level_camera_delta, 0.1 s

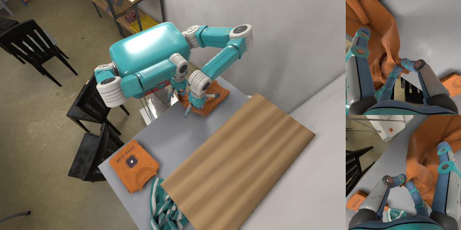R -15 757 490, -1 100 -1, 67 0 -75, 0, tips 0 -1 122, 76 0 122, 0 12 121, -76 0 122. L 71 756 397, 0 100 -1, 67 -1 -74, 1, tips 0 3 123, 75 0 122, 0 -11 122, -76 0 122. Base. Camera 949, -6 90 42, 100 7 0

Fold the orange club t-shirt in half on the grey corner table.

R518494517500500500501t500527476i500500500m500465469r500500500 L518494516500500500499t500473475i500500500m500536467r500500500 B500500500
